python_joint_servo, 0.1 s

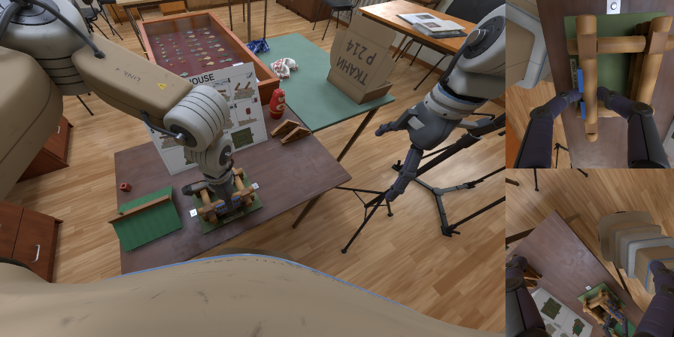R joints 139 35 -126 121 -66 30 0, 339 -269 255, 0 1 -100, -99 17 0, 126, tips 0 -90 136, 0 88 138. L joints 101 6 -112 117 -67 0 50, 284 100 94, 0 -1 -100, 86 51 0, 16, tips 0 16 145, 0 -16 146. Torso joints 521. Base. Head 5 57. Camera 90 5 577, 54 5 -84, 9 -100 0
right.servo_j([2.421, 0.616, -2.197, 2.110, -1.149, 0.516, -0.007])
right.gripper.move(0.126)
right.move_thumb(0.000, -0.090, 0.136)
right.move_index(0.000, 0.088, 0.138)
left.servo_j([1.771, 0.107, -1.946, 2.049, -1.167, -0.004, 0.875])
left.gripper.move(0.016)
left.move_thumb(0.000, 0.016, 0.145)
left.move_index(0.000, -0.016, 0.146)
torso.move(0.521)
base.move(0.000, 0.000, 0.000)
head.move(0.088, 0.995)

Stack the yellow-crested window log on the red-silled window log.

right.move_thumb(0.000, -0.089, 0.136)
left.servo_j([1.750, 0.102, -1.961, 2.036, -1.161, -0.024, 0.864])
left.gripper.move(0.001)
left.move_thumb(0.000, 0.004, 0.141)
left.move_index(0.000, 0.002, 0.139)
